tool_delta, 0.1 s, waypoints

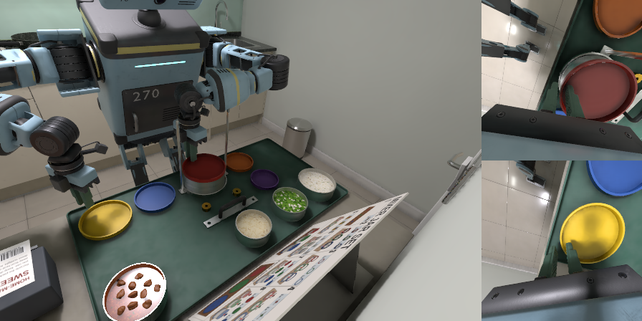R -384 519 462, 1 100 0, 93 -1 -36, 18. L -128 492 670, 0 100 0, 75 0 -66, 16. Base. Camera 572, 5 59 80, 100 -9 0

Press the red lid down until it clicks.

R500500500500499500500 L499500489500500500500 B500500500
